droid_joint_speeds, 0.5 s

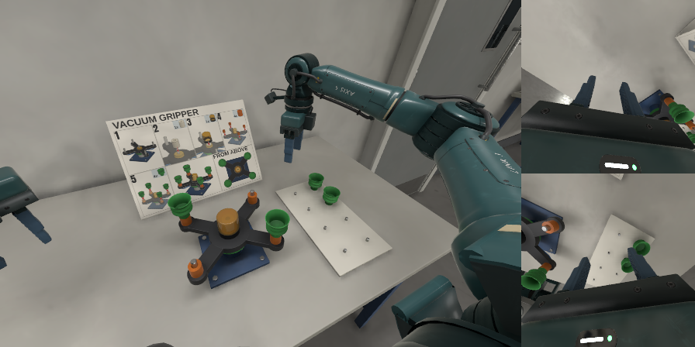R joints 93 51 -81 81 -89 102 -9, 522 -327 196, -1 1 -100, 63 -78 -1, 68. L joints 101 52 -88 106 -81 98 -96, 440 233 203, 0 0 -100, 50 -87 0, 44. Torso joints 351. Base. Camera 108 -36 493, 73 -33 -60, -42 -91 0

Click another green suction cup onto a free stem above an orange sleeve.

[-0.17, 0.18, -0.10, -0.38, -0.10, -0.26, -0.57, 0.38, 0.00, 0.00, 0.00, 0.00, 0.00, 0.00, 0.00, 0.60, -0.001, 0.000, 0.000, 0.000]
